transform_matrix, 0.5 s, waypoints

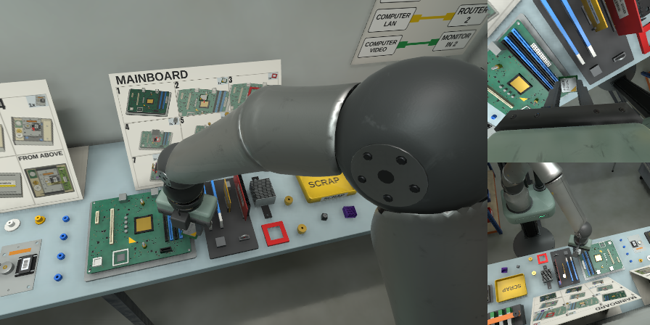R 443 262 63, 0 0 -100, -50 -86 0, 30. Base. Camera 135 258 668, 60 -20 -78, -24 -97 6
matrix: 0.865 -0.502 0.001 0.443 -0.502 -0.865 0.000 0.262 0.001 -0.001 -1.000 0.063; gripper: 0.030
base: 0.000 0.000 0.000

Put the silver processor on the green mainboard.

matrix: 0.466 -0.885 0.003 0.473 -0.885 -0.466 -0.003 0.320 0.004 -0.001 -1.000 0.068; gripper: 0.022
